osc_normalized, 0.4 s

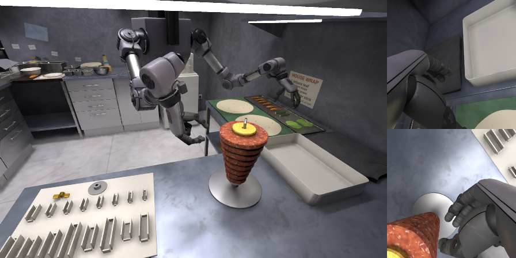R 650 -254 292, 26 83 -48, 9 -52 -85, 27, tips 15 26 124, 22 68 125, 5 68 125, -11 40 63, -27 38 58. L 592 425 207, 0 0 -100, -100 0 0, 96, tips 15 12 123, 26 -105 124, 5 -106 125, -16 -106 122, -40 -102 103. Base. Camera 1020 -592 590, -67 55 -50, 63 78 1

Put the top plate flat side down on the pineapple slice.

[-0.357, -0.368, -0.232, -0.284, -0.123, -0.176, 0.20, 0.000, -0.032, 0.000, 0.003, 0.037, 0.000, 0.000, 0.031, -0.001, 0.000, 0.000, 0.000, 0.001, -0.004, 0.007, 0.000, 0.000, 0.000, 0.000, 0.000, 0.000, -1.00, 0.000, 0.000, 0.000, 0.000, 0.000, 0.000, 0.000, 0.000, 0.000, 0.000, 0.000, 0.000, 0.000, 0.000, 0.000, 0.000, 0.000, 0.000]
